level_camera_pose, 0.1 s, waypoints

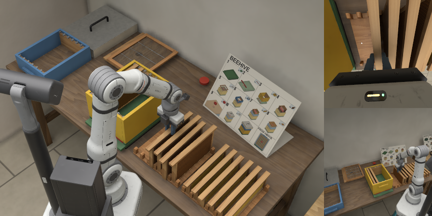R 38 1402 1176, 0 100 0, 74 0 -68, 21. Base. Camera 1552, 0 73 68, 100 0 0
R509851544500600500574500432021 B500500500

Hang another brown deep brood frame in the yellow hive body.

R509836544501600501573500432000
